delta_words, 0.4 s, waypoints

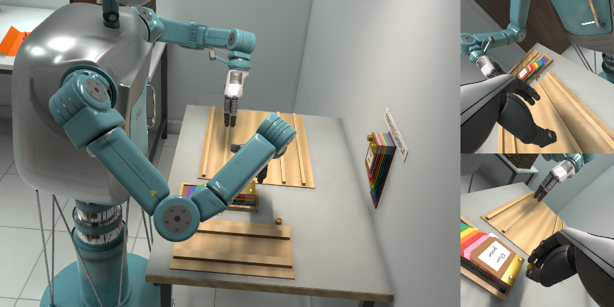R 134 730 981, 0 100 0, 9 0 100, 7, tips 15 35 124, 24 57 126, 6 58 125. L 52 710 1245, 0 100 0, 5 0 100, 65, tips 15 -7 124, 21 -86 125, 4 -86 125. Base. Camera 808, 4 56 83, 100 -7 0

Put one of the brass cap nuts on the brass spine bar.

R left 22 down 7 away 12 ccw 3 close 7t501510497i499495498m500495498 L right 0 open 1t500500500i500500500m500500500
